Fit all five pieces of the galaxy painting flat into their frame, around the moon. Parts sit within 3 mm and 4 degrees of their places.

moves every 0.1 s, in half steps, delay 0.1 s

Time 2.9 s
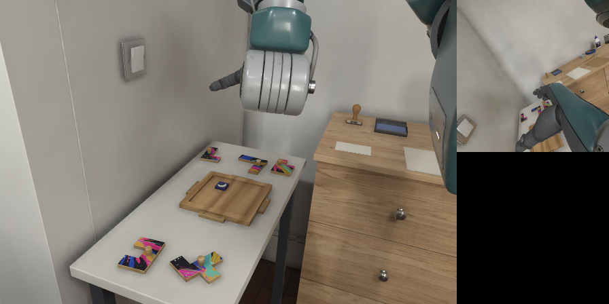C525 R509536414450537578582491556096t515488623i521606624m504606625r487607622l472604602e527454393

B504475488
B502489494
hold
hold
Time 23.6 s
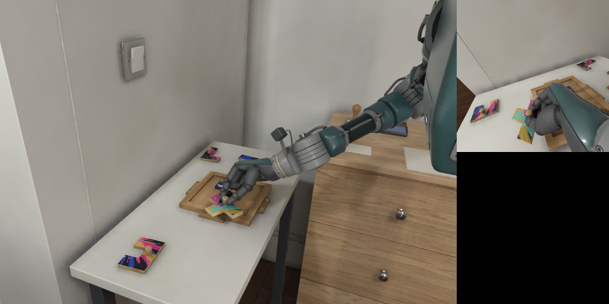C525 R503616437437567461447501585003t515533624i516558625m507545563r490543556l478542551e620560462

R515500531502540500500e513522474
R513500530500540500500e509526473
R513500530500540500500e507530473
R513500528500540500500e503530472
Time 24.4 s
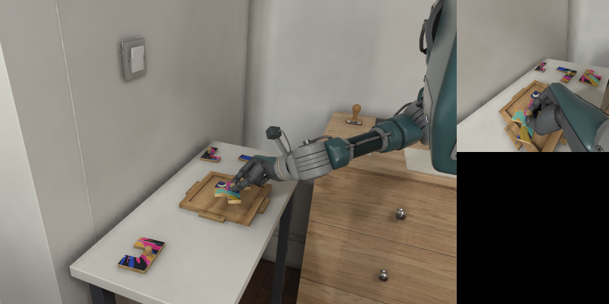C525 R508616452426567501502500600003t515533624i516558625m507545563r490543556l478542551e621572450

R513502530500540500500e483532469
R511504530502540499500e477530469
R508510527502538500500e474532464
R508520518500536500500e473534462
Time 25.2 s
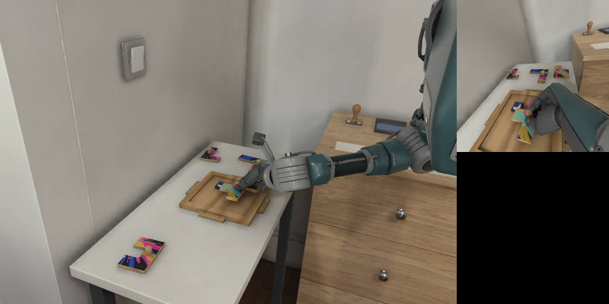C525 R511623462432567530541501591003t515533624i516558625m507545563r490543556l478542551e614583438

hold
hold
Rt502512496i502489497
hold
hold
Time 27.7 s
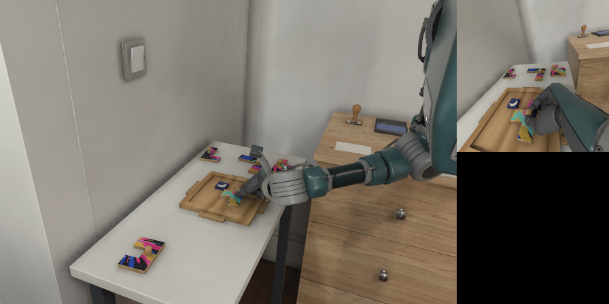C525 R512626460435567537545495589002t516534624i516559626m507545563r490543556l478542551e612586434

R500500498
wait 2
R500502498t500505499i500494498
Rt499500500i500499500
Rt500499500i500501500
R500500498t500499500i500502500
R500494498t500498500i500502500e498494508
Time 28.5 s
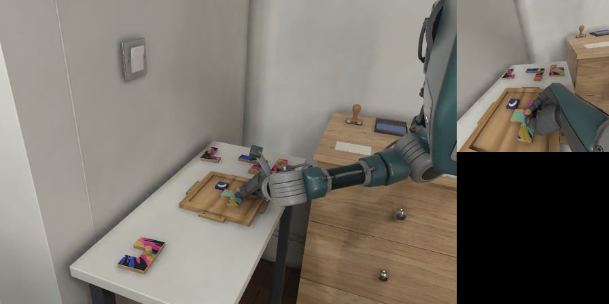C525 R512627460435567537546495589005t516532624i516560626m507545563r490543556l478542551e611586433

R500486498t500497500i500503500
R503468497t500493500i500508499m500499504r500498504l501498502
R509452498500498500500t500495500i499507499r500499503l501498503
R514448512500486502500i499504499m500499508r500498507l500498506
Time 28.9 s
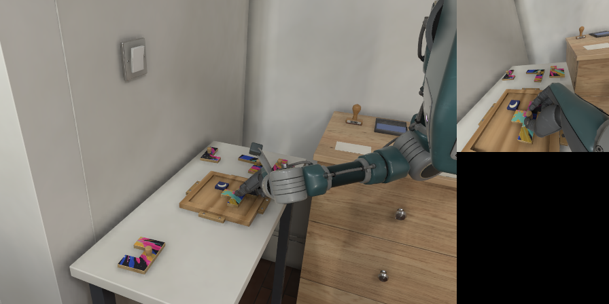C525 R512622460435567537545495589012t516528624i516566626m507544565r490542558l479540553e613584435

R518452527501472502500m500499507r500499505e553446567
R522466543502466507500r500500504e564424582
R524480553502464509500r500500502l501500502e565412578
R523492557501464511500m499501502r500500502e563412559
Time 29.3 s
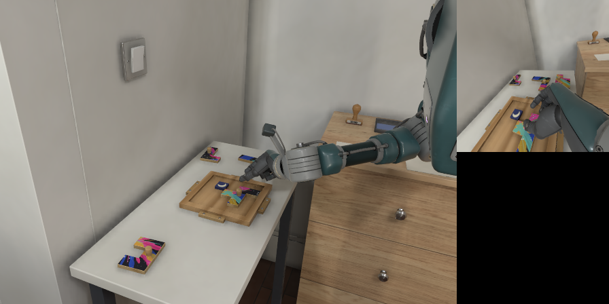C525 R516614466428565524528495596014t516526624i515568625m507543572r490541564l478539558e625570449

R521496557501464511500e560422540
R521500557499464510500r500499501l500500501e556434525
R520500559500464508500m500500501e549448510
R522498561499462506500e543458503
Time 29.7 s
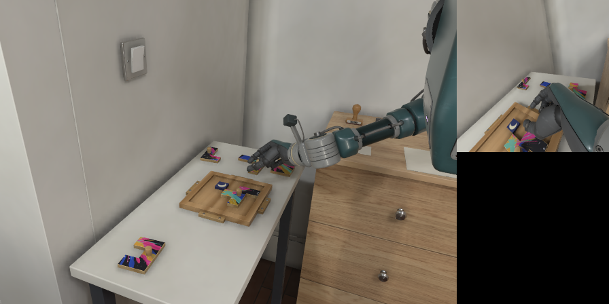C525 R520614478420559504502497600015t516526624i515568625m506544574r490540566l479539559e636557455

R522498561499462504500e534472496
R522498561500462502500e521480499
R520500559500462498500e507484506
R516498558501464494500
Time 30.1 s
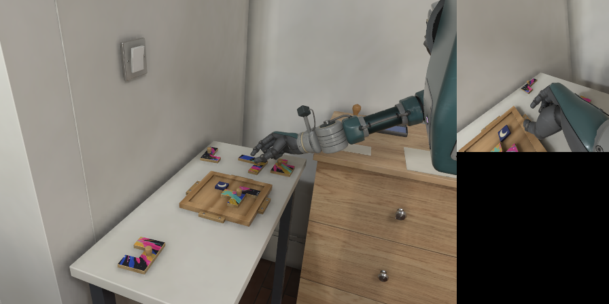C525 R524614490421558481475497597015t516526624i515568625m506543574r490540566l479539560e640551456

R514498557501464494500
R514496557502464492500e469468542
R514498557504464491500
R512496557506464491500
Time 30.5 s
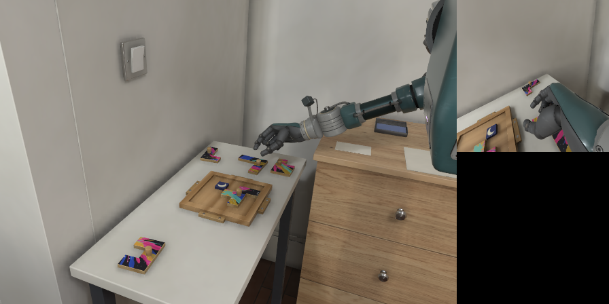C525 R528614502431562463451498587015t516526624i515568625m506543574r490540566l479539560e635545463

R513502553504464491500
R508514541504464493500
R500530525503466495500
R491536502500478498500
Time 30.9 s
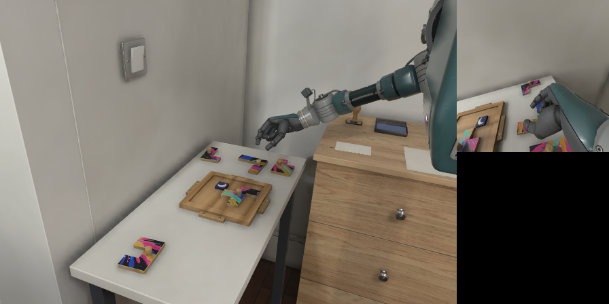C525 R531616513446567449430499572015t516526624i515568625m506543574r490540566l479539560e623548468

R488530489500488498500
R493518486
hold
hold
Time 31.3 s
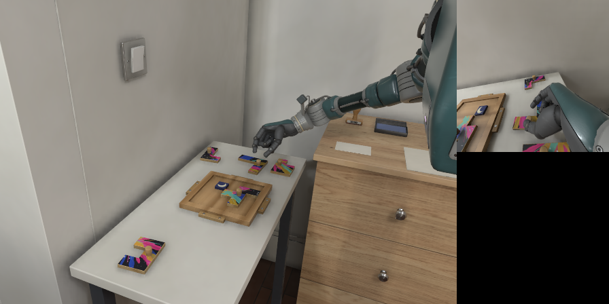C525 R530622512452568445424499566015t516526624i515568625m506543574r490540566l479539560e618552468

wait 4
R500496498
hold
hold
hold
R498508491
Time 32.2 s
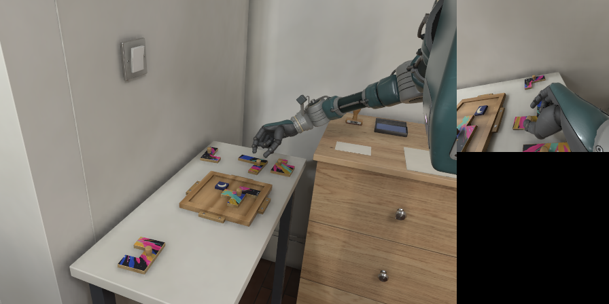C525 R529622512451568445425499566015t516526624i515568625m506543574r490540566l479539560e618552468

R493520486t500502500i500498500
R495528488t500505500i500496500
R498524493
R501516496t499504500i500496500
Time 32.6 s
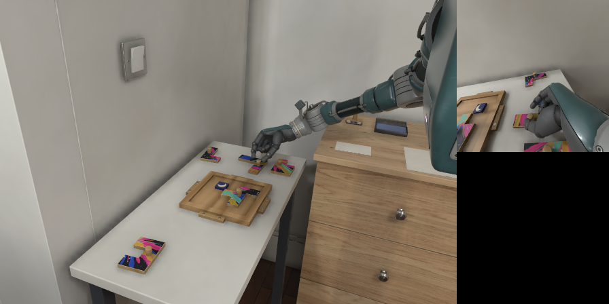C525 R528627511451568445425499566009t516530624i515565625m506543574r490540566l479539560e616555467

Rt499504500i500496500
R503502497i500496500
Rt500504500i500496500
R500500498t500504500i500495500
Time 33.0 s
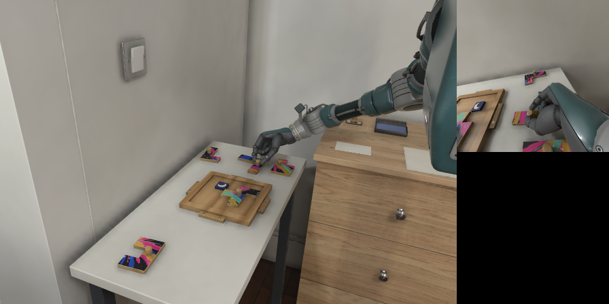C525 R528628511451568445425499566004t515533624i515561625m506543574r490540566l479539560e615556466

Rt500501500i500499500
Rt501505498i501495498m500500499l500500499
Rt501510497i502492497m500500497r500500497l501500497
R501494496t501511496i502490496
R501474496m500500497r500500497l501501497
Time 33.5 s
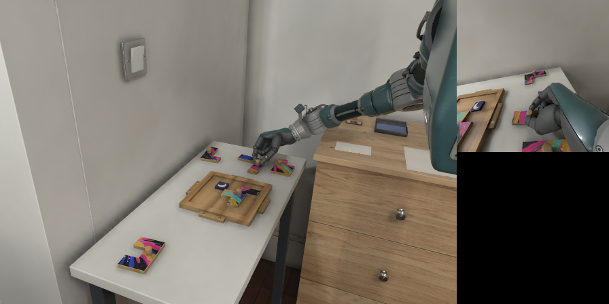C525 R528628511451568445425499566002t515535624i516559625m506544572r490540563l479539557e615556466

R503454497500504500500t501511497i501490497m500500497r500500497l501500497
R501442490500516500500m500500497r500500497l500500498
R498444477500530500500m500500497r500500497l500500498
R490458456500536502500
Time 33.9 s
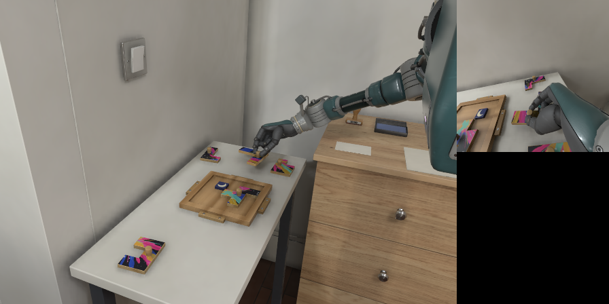C525 R528618509446568451432499574001t515535624i516560625m506544568r491540560l479539554e625546468

R486476443500538502500i502489496m500500497r500501497l500501498
R481490435500538502500
R480496433500538500500m500500497l500501498
R482498433500538500500m500500497r499501499e517516482
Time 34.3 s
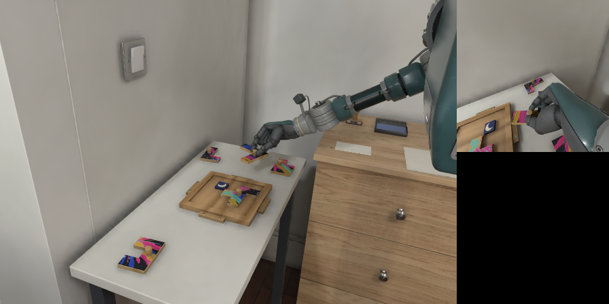C525 R524615497434567467455499589001t515535624i516559625m506544565r491541557l479540552e633541467

R482500433500538500500e515534475
R482500433500538500500e508550469
R482500433502538500500i501490497m500501499r500502499l500501499e501562465
R480500433500538500500
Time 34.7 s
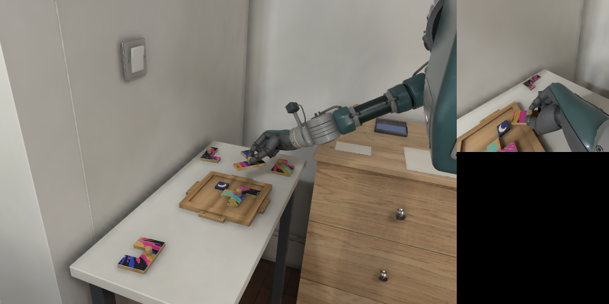C525 R519615484427567486480499598002t515535624i516559625m506544563r490542556l478541551e634550461

R480500433500538500500
R479500435500538500500
R480500433500538500500
R480500433500538500500e457588425
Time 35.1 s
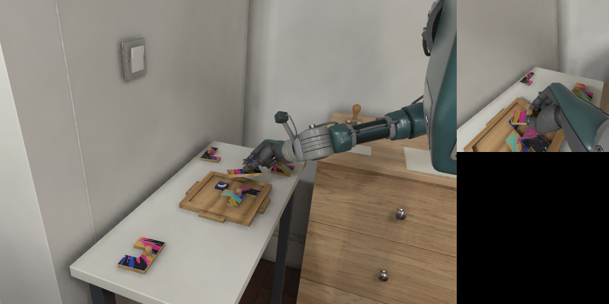C525 R515615472426567506508500600002t515535624i516560625m506545562r490543556l478542550e630569447

R480500433500538500500e448582421
R477502434500538498500e439576416
R478502432500538498500e433568413
R478502432500538500500e429558414
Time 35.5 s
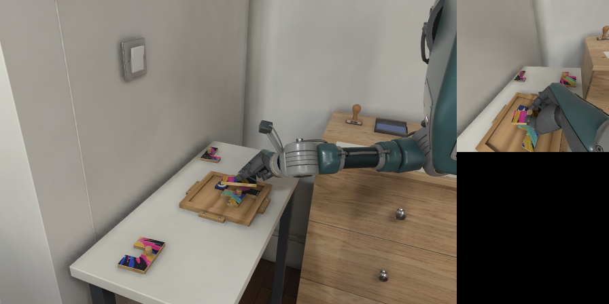C525 R510615459431567526534499594002t515535624i516560625m506545562r490543556l478542550e617585430

R480504433500538500500e427548413
R480510439500536500500e428536420
R482520448500532500500
R488530466502522500500
